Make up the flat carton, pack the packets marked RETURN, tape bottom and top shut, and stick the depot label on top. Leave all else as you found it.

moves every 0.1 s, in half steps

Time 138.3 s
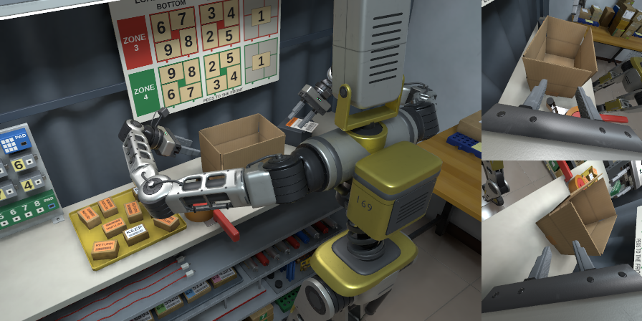C535 R542677554433567468431428493042e643651542 L457672513574554539547500411056e446649427

R521488490572436521497 L539450475
R521486490572436518500 L548460470
R521488490572434518497 L554468465
R521488490571432516500 L557474463
R521488490570432515497 L557478465
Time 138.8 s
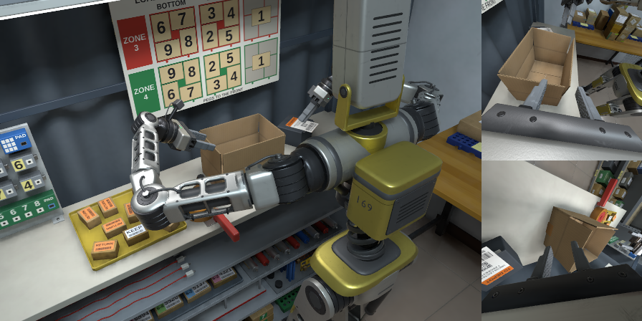C535 R548673552438575476473451417033e647650540 L471663505574554539547500411056e445646415

R520488493568432513500e515484496 L536486478500502500500
R520488493569430510497
R519486492569428508500
R519488492563434507500
R512492495539458506500
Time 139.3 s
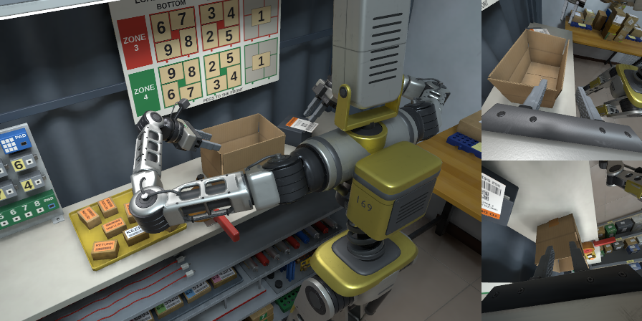C535 R553670550443581487534509406030e651646539 L474661503575554539546500411056e445645412

hold
R500502500502498499500
hold
hold
B500500499
B500500492
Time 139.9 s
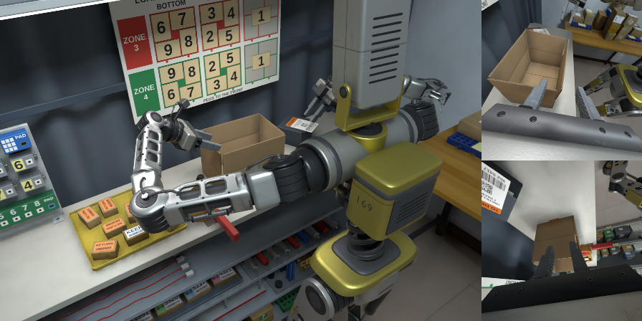C535 R554670550443581487536511407030e652646539 L474661503575554538546500411056e445645412

B500500479
L501500502 B500500464
B500500452
R503500500 L503500503 B500500441
B500500433
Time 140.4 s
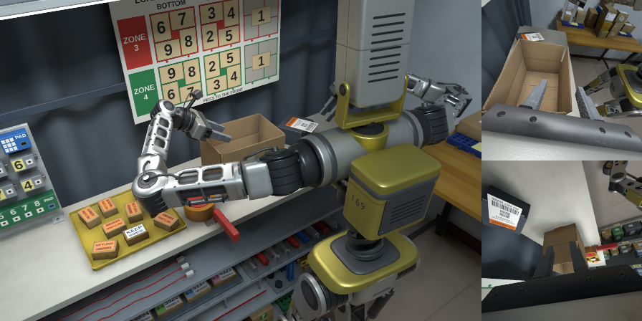C535 R570670551442581496522511403030e666646526 L485661516579554527532500405056e442645431

B500500429
B500500428
R500500500 B500500430
B500500435
B500500444
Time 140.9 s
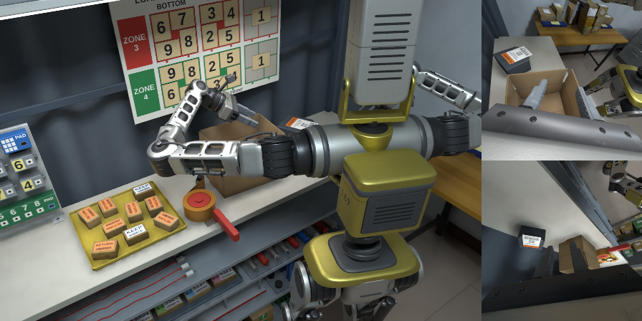C535 R600670547443581511496511401030e686646498 L509661537584554505506500400056e445645465

B500500455
L499500498 B500500469
R497500500 B500500483
R496500501 L496500498
hold
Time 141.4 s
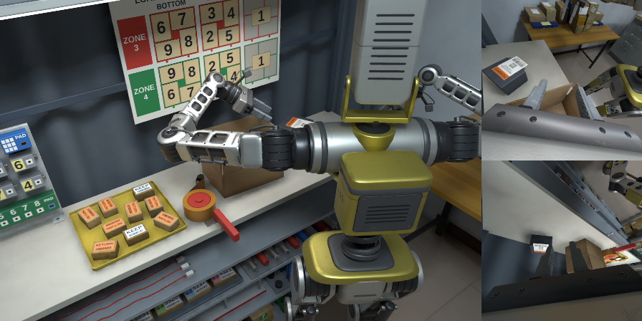C535 R611670544444581517486511402030e691646486 L519661542584554497496500400056e449645477

hold
hold
hold
L455492483529514510503
L409484466558526519504
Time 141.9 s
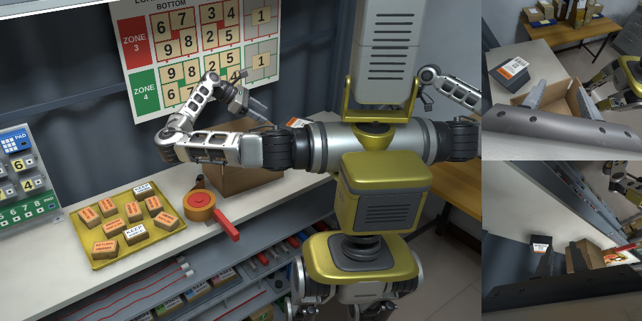C535 R611670544444581517486510402030e691646487 L512660540581559500489514402060e447644475

L392484458567532524500
L393492456564536527500
L394502458561542530500
L392510458558546532504
L391520453555548535500
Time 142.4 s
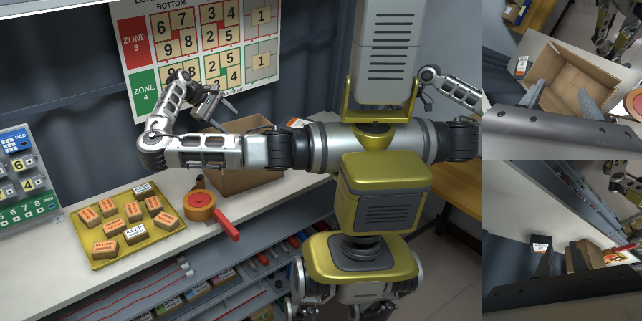C535 R611670544444581517486511402030e691646487 L483660528565575512448555435064e441633453

L389526452551552536500
L391532451545556538500
L389534452541558539504e508468444
L388534447536562540500e509478451
L390534446531564540500
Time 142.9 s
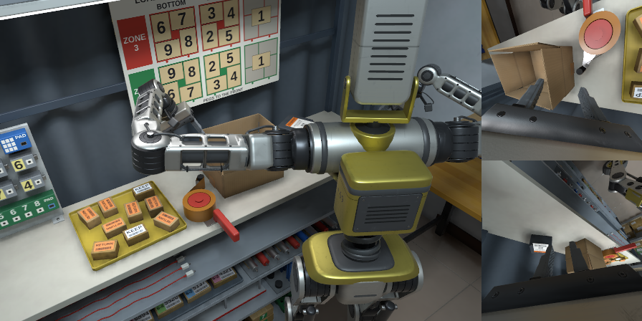C535 R611670544444581517486511402030e691646487 L453669514542589516410543496068e443622435

L390538443525566539500
L390542443519568539504
L390546443514572538500
L392552442510572536500
L394560442504572533500
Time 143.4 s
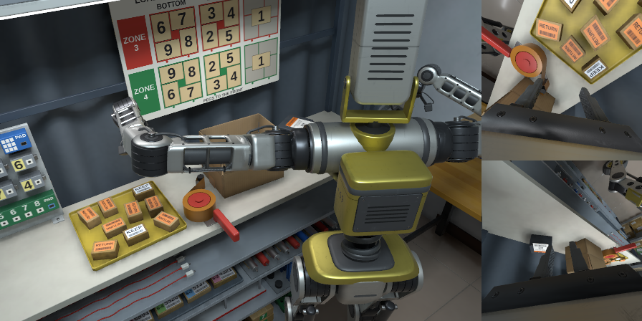C535 R611670544444581517486511402030e691646487 L423681498518598509419510558072e445619428

L399568441499570530503
L403572443495570528500
L410568448493566526500
L443544469496542517500
L478518490498516507500
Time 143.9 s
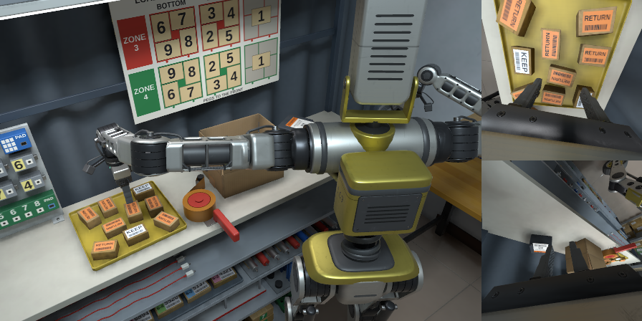C535 R611670544444581517486511402030e691646487 L402696485501600500457500590075e444621430

hold
hold
hold
hold
L505528503500502500505
L508556506500502500507
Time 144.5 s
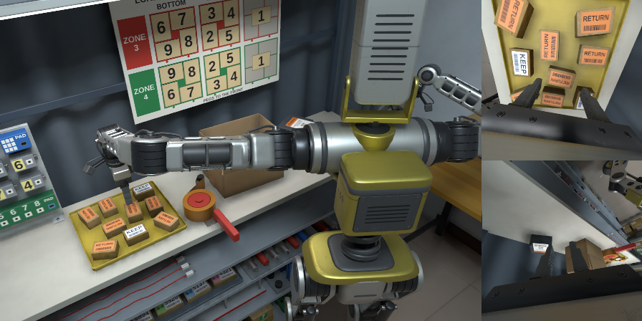C535 R611670544444581517486511402030e691646487 L403699485500600500458500591076e444621431

L507564505500502500500
L504558502
L503554500
L500548500500500500497
L500528500
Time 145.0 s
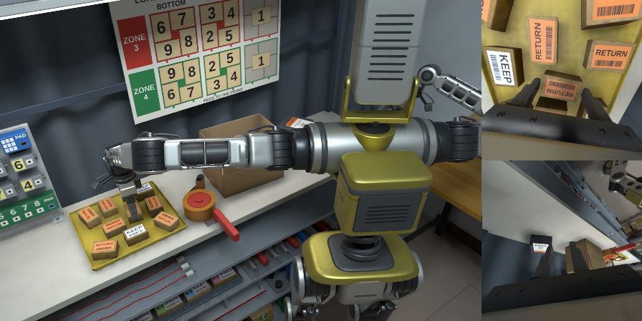C535 R611670544444581517486511402030e691646487 L404714486500600500459500591079e443625436

L500508500500500500497
hold
L500500500500500500497
hold
L500500500500500500497
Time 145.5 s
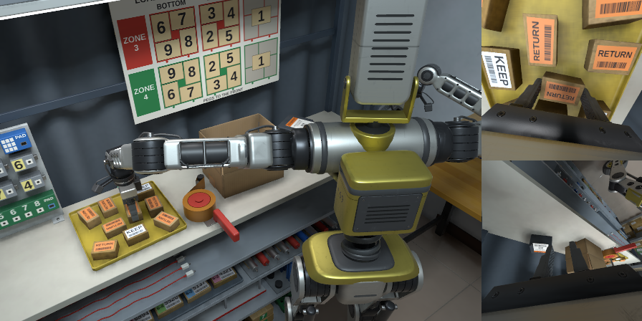C535 R611670544444581517486511402030e691646487 L404716486500600500459500591073e443625436

hold
L500490500
L500448500500500500497
L504402502500502500500
L518388509500512500500
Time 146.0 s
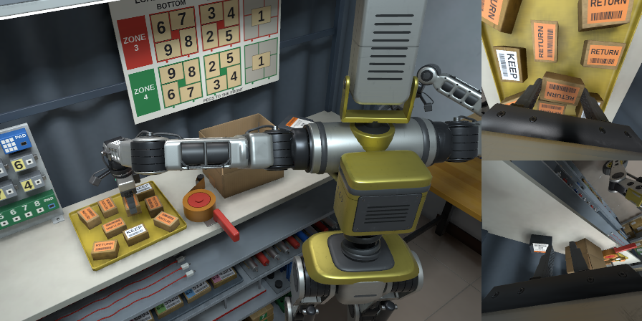C535 R611670544444581517486511402030e691646487 L404705486500600500459500591071e444622432

L535398520500526500500
L559416537500544500500
L578430547500560500500e502500490
L589436551500568500500
L592436554500568500500
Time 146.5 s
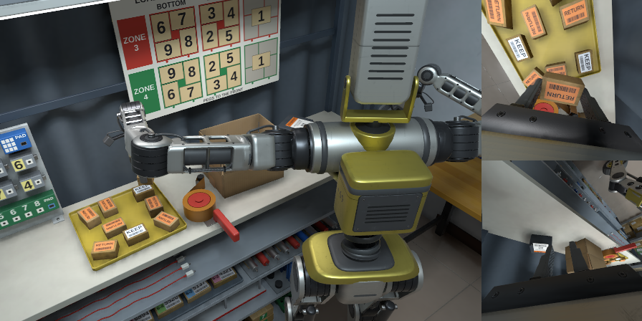C535 R611670544444581517486511402030e691646487 L421682496499600500502500600071e445620428

L592438554499568498500
L592440554499568498500
L592444554499564498500
L595450554500560500500
L599466556502552499500
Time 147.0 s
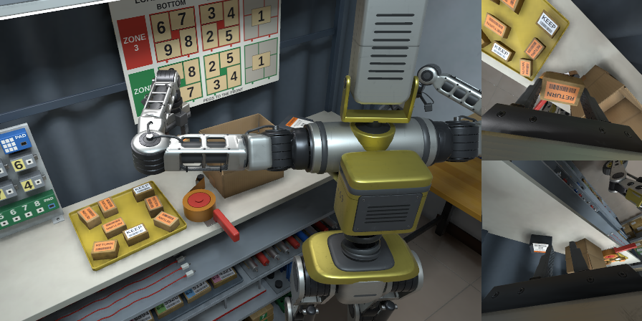C535 R611670544444581517486511402030e691646487 L446666511499600500560501580071e442626440

L604484556500542497500
L606496558499536498500
L608500558500534500500
L608502558500532500500e523536606
L602500553502530499500e528510596
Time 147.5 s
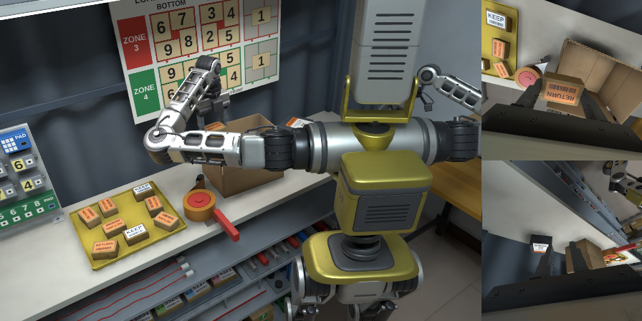C535 R611670544444581517486511402030e691646487 L474664527500600500584501554071e444637468

L564500533502518499500e520496559
L522500510500506500500
L500500500
hold
hold
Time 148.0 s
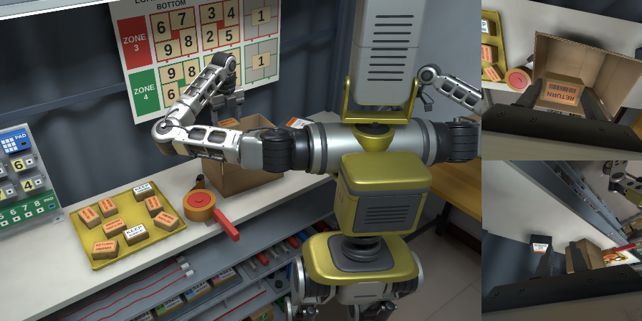C535 R611670544444581517486511402030e691647487 L483664531499600500588501547071e447637475

hold
L497500500
hold
hold
hold
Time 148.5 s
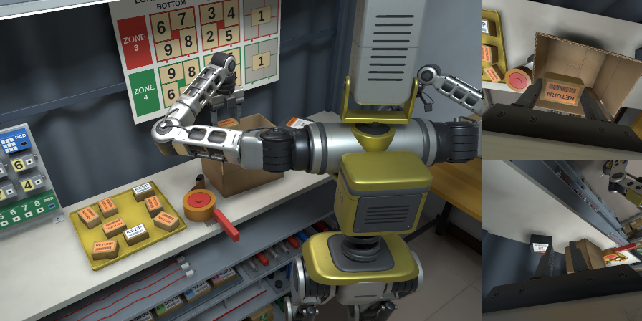C535 R611670544444581517486511402030e691647487 L482664531500600500588500547071e447637475

L504546492
L507594484
L509612479500502500500
L510608481
L512608480
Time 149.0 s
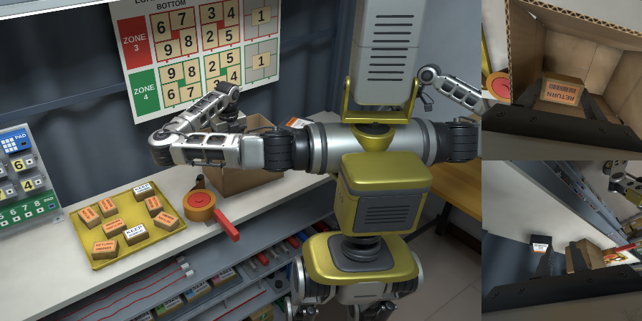C535 R611670544444581517486511402030e691647487 L484689527499600500589501546071e445641468

L512606477
L509592482
L505574491
L502562496
L500554497
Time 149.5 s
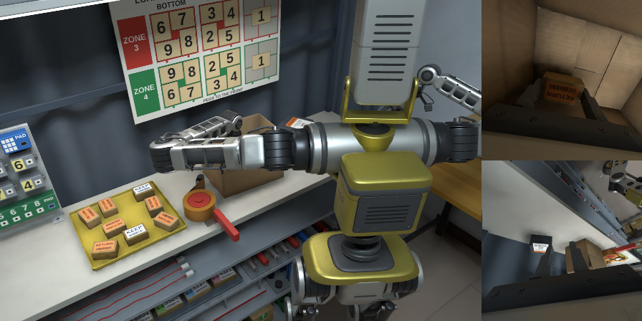C535 R611670544444581517486511402030e691647487 L486711523499600500589501546071e445646465

L500532500
L501512502500500500514
hold
hold
hold
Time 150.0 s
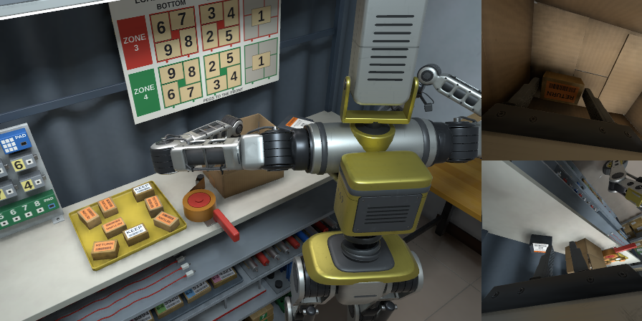C535 R611670544444581517486511402030e691647487 L486714523499600500589500546085e445647466

L498490501
L497442503
L496392508500500500497
L493368516e498466510
L488368523499500498497
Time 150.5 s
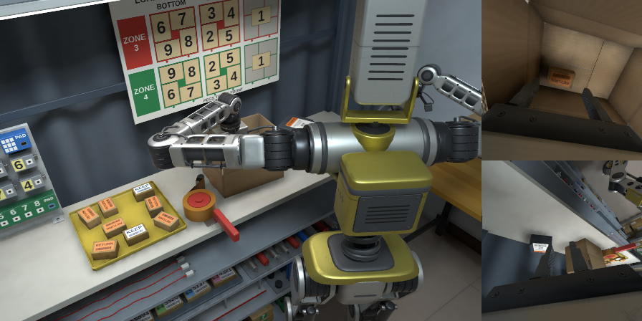C535 R611670544444581517486511402030e691646487 L485691526500600500589500546079e444642466

L485368526
L481376521500498500497
L457402505500488503500
L426436483499476506500
L397468464502464509500
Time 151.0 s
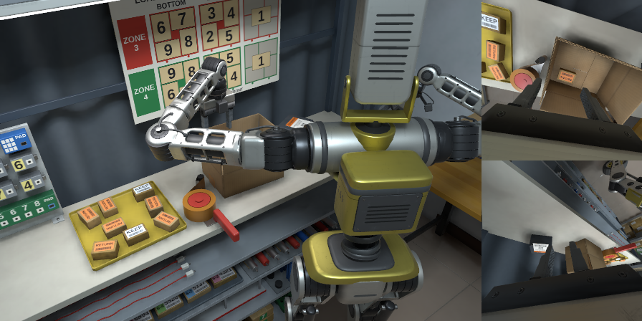C535 R611670544444581517486511402030e691646487 L472666527497600501582502557076e444636468

L380488450503456510500
L373496445502454512500
L374500446502452512500
L375512451503448513500
L378528454503444513500
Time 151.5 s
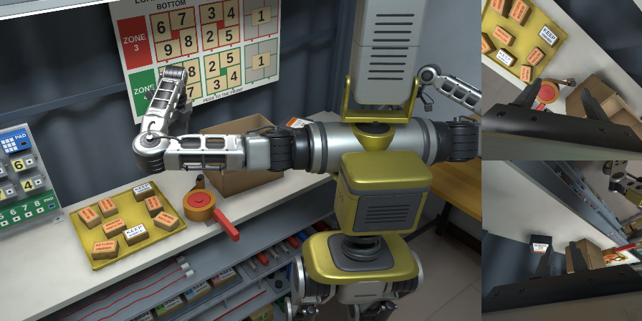C535 R611670544444581517486511402030e691646487 L438667512487599499547507588076e442628444

L379546458504440515500e504486455
L381558461503436516500
L384562464503436516500
L384564464503436516500
L384564464504434517500
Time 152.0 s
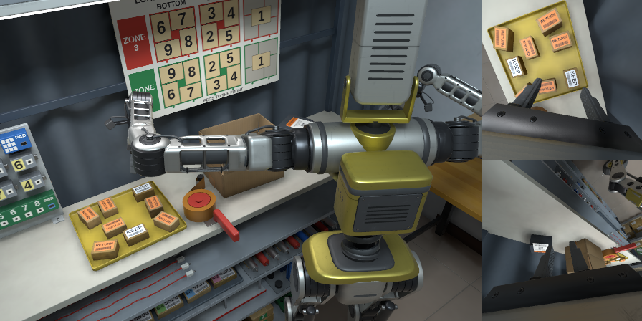C535 R611670544444581517486511402030e691646487 L406682501476597491489507599076e442626438

L384564464506434516500
L384564464506434516500
L392560468504438515500
L435538481501462510500
L481514495
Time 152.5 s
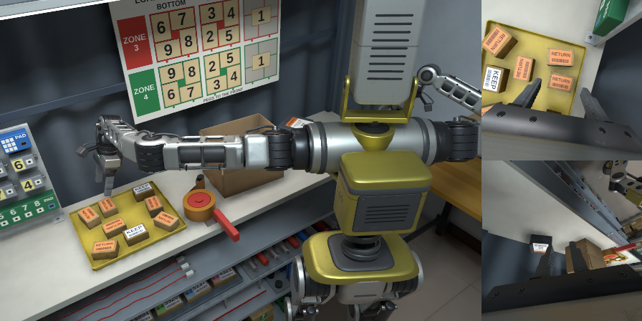C535 R611670544444581517486511402030e691646487 L382695493472594480443501582076e441631447

L500502503
hold
hold
hold
hold
L503500503
